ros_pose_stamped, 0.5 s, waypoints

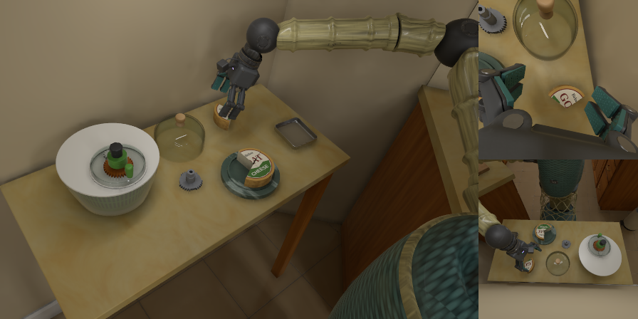R 799 3 924, 11 34 -94, 95 -30 0, 110. Camera 75 480 1621, 53 -43 -73, -50 -86 14
pose: {position: {x: 0.7994, y: 0.0033, z: 0.9240}, orientation: {x: -0.792, y: -0.583, z: -0.145, w: 0.107}}
gripper: {position: 0.1103}

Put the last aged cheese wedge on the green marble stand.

pose: {position: {x: 0.8282, y: 0.0051, z: 0.8920}, orientation: {x: -0.714, y: -0.664, z: -0.165, w: 0.148}}
gripper: {position: 0.1104}
